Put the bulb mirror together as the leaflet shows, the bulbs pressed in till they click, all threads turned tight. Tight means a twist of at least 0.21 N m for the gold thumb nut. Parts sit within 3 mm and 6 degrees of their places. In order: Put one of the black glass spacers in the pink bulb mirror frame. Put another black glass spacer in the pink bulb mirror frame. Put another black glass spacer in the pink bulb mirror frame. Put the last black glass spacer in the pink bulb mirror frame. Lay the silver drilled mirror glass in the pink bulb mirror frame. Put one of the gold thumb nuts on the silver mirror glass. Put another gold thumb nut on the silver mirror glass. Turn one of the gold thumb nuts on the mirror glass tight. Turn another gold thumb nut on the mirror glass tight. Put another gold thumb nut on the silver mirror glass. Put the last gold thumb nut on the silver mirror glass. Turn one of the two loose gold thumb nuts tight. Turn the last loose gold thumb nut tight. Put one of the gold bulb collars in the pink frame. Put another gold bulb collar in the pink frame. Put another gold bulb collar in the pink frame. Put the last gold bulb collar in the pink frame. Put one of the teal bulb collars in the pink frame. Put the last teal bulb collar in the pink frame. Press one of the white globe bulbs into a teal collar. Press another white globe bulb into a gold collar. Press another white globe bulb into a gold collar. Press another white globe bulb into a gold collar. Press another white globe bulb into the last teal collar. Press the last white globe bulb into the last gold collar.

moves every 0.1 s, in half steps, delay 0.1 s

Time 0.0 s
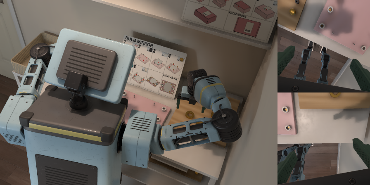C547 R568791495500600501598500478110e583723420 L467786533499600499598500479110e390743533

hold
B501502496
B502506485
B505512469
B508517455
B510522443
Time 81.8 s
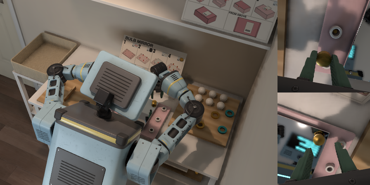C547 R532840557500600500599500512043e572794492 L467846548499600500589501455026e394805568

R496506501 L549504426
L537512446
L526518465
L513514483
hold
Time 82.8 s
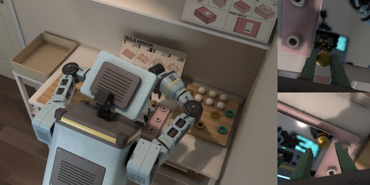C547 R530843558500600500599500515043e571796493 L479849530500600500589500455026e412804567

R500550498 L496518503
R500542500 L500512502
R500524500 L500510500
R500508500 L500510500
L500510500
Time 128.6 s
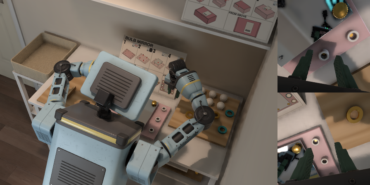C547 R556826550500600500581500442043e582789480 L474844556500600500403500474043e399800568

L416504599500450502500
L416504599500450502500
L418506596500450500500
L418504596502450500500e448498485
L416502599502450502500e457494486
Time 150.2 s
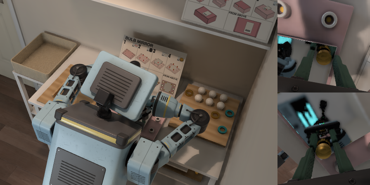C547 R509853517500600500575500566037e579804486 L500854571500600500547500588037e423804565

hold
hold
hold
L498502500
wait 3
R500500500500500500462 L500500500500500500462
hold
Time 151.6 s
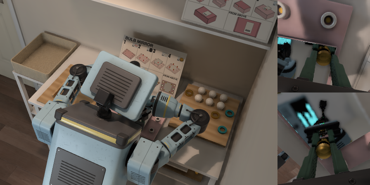C547 R509853517500600500578500562027e579804486 L500854572500600500552500586027e422805565

R500500500500610500500 L500500500500612502500
R500500500502614500500 L500500500500614500500e498496500
R500500500502614500500 L500500500500614502500
R500500500500612500500e498492500 L500500498500612502500
R500500500500612500500 L500500498500612502500
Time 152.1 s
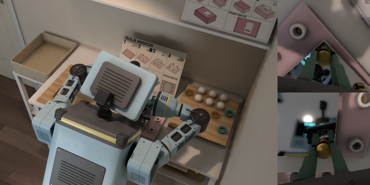C547 R509853517500600500595500468027e579802485 L500854572500600500600500503027e422804565

R500500500502612498500 L500500498500614502500e502496500
R500500500502612498500 L500500498500614502500
R498500500500612500500e498488500 L500500500502614502500
R498500500500614500500 L500500500502614502500
R498500500502612500500 L498500500502614502500
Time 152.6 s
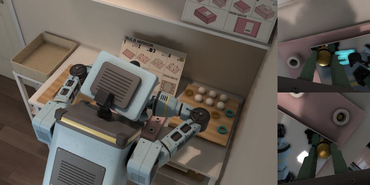C547 R509853517500600500519500402027e579800485 L500854572501600499551499414027e422805565

R498500500502612500500e500490500 L498500500502614502500e502494500
R498500500502612500500 L498500500502612502500
R500500500502612500500 L498500500504614501500
R500498502502612498500e498486500 L500500500504614501500
R500498502502614498500 L500500500502614502500e502496500
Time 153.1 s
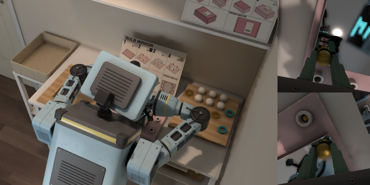C547 R509853517499600499424499435027e579798485 L500854572500600499449499414027e423805565

R500498502502614498500 L498500500502614500500
R500498502502612498500 L498500500500614500500
R500498502502612498500e498486500 L500500500500614500500e500496500
R500498502502614498500 L500500500500614500500
R500498502502614498500 L500500500502614502500
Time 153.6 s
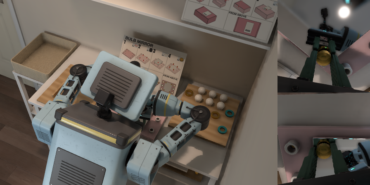C547 R509853517499600499406499534027e579795485 L500854572500600500400500503027e422804565

R500498502502612498500e496484501 L500500500502614502500
R500498502500612498500 L500500500500612502500
R500498502500612498500 L500500500500612502500e502496500
R502498502500596498500 L500500500502598502500
R502498500500552498500 L500500500502554500500
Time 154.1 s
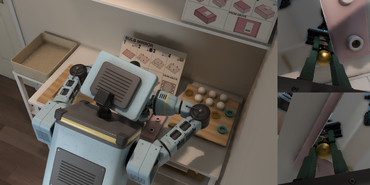C547 R509853517499600500484500599027e579792485 L500854572500600500454501589027e422805565

R502498500500516498500
hold
hold
R502498500500500500511 L500500500500500500511
hold
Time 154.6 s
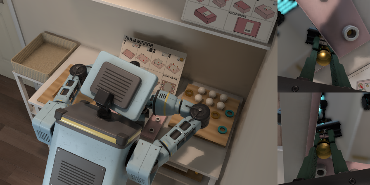C547 R509853517500600500507500600027e579792485 L500854572501600500476500597027e422805566

hold
hold
R500500500500482498500 L500500500500482500500
R500500500500438500500 L500500500500438500500
R498500500498404500500e500506502 L500500500500402500500e502496500
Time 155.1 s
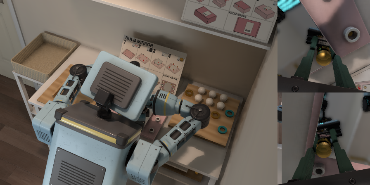C547 R509853517500600500496500600038e579792485 L500854572500600500466500594038e422805566

R500502500498390500500 L500502500500388500500
R500500500500388500500 L500500500500386500500
R500500500500388500500e502508500 L500500500500388498500e498498500
R500500500498386500500 L500500500500386498500
R498500500498386500500 L500500500498386498500
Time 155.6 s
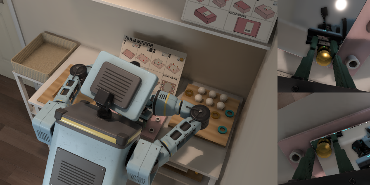C547 R509853517500600500412501547038e579794485 L500854572500600500402500518038e422805565

R500500500500388502500e502508500 L500500500498388500500e504498499
R500500500500388502500 L500500500500388500500
R500500500498388500500 L500500500500386500500
R500500500498388500500e498506502 L500500500500386498500e500498500
R500500502500388500500 L500500500500386498500
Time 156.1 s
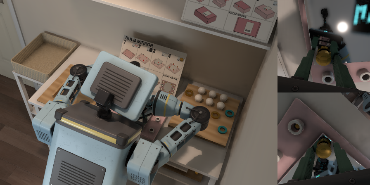C547 R509853517500600499415500447038e579797485 L500854572500600500437500423038e423805565

R500500500500388500500 L500500500500386498500
R500500498498388500500 L500502500498386498500e498500500
R500500500498386500500 L500502500498386500500
R500500500498388502500e504504497 L500500500498388500500
R500500500498388502500 L500500500500386498500
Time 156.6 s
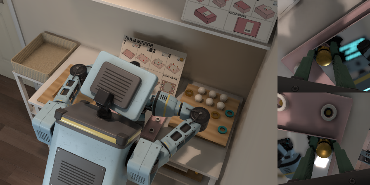C547 R509853517500600499505499400038e579799486 L500854572500600500538500407038e422805565

R500500500500388500500 L498500500500386498500e496498501
R500500500500388500500 L500500500500388500500
R500500500500388500500 L500500500500386500500
R500502500498386500500e500506502 L500500500498386498500e498500500
R500500500498388500500 L500500500500388498500
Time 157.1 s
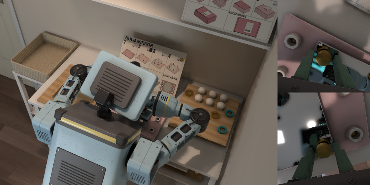C547 R509853517500600500589500455038e579801486 L500854571500600500599500488038e423805565

R500500500500388500500 L500500500500386498500
R500500500500388500500 L500500500500386498500e498502500
R500500500498388500500 L500500500498388500500
R500500500498404500500e500498500 L500500500500404500500
R500500500500448500500 L500502500500448500500
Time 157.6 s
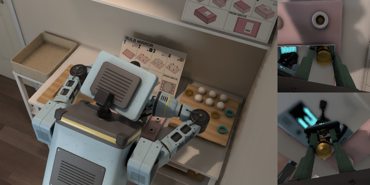C547 R509853517500600499584500554038e579803486 L500854572500600500560500580038e423805565

hold
hold
R500500500500500500462 L500500500500500500462
hold
hold
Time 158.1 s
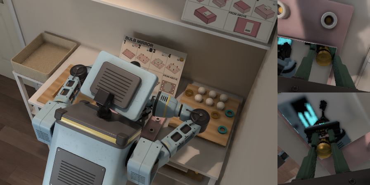C547 R509853517500600500575500566027e579803486 L500854572500600500548500588029e423806565

hold
R500500500500504500500 L500500500500504500500
R500500500500538500500 L500500500500538500500
R500500500500582500500 L500500500500584500500e498494500
R500500500500606500500 L500500500500608500500
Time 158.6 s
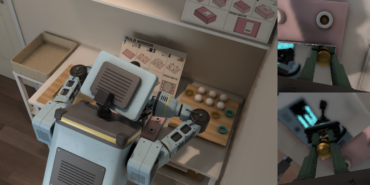C547 R509853517500600500587500549026e579803486 L500854572500600500565500576027e423806565

R500500500500612500500 L500500500500612500500
R500500500502614500500e500492500 L500500500502612502500e500498500
R500500500502614500500 L500500500502614502500
R500502500500612498500 L500498500500614502500
R500502500500612500500e496492501 L500498500500614502500e502496500
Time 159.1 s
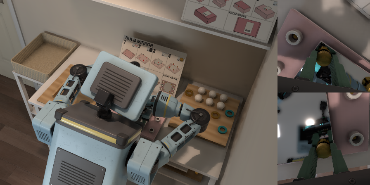C547 R509853517500600500586500448026e579802485 L500855572500600500598500481027e422805565

R500502500502612500500 L500498500500612502500
R500502500502612498500 L500498500500614502500
R500502500502612500500e500490500 L500498500500614502500e498496498
R498502500502612500500 L500498500502614502500
R498502500502614500500 L500498500502614502500
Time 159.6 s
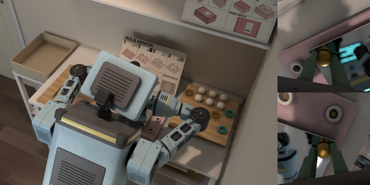C547 R509853517500600499498499400026e579799485 L500855572501600499531499405027e422805565

R498502500502614500500e500492500 L500498500502614502500e502496500
R500502500502612500500 L500498500502612502500
R500502502502612500500 L500498500502614500500
R500502502502612498500e498488500 L500498500502614500500e498496500
R500502502502612498500 L498498500502614500500
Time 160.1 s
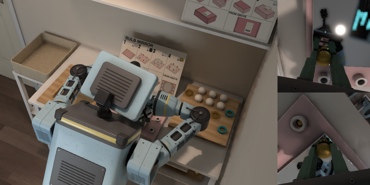C547 R509853517500600499412499453026e579798485 L500855572500600499432500427027e423805565

R500502502502612498500 L500498500502614500500
R500502502502612498500e498490500 L500498500502612500500e498496500
R500502502502614498500 L500498500502614500500
R500502502502614498500 L500498500502614500500
R500502502502612498500e498488500 L500498500500614502500
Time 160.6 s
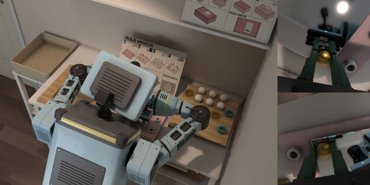C547 R509853517499600499416500554026e579795485 L500855572500600500403500525027e422805565

R500502502502612498500 L500498500500614502500
R500502502502612498500 L500498500500612502500e502494500
R500502502500608498500 L500498500502608500500
R500502502500574498500 L500498500502576500500
R502502500500532498500e498494502
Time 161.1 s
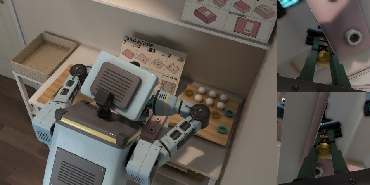C547 R509853517500600500501500600026e579793485 L500855572501600500470500595027e422805566

L500498500500506502500
R502502500500500500500
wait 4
L500496500
hold
hold
R500500500500500500500
hold
hold
hold
R500500500500500500511 L500496500500500500511
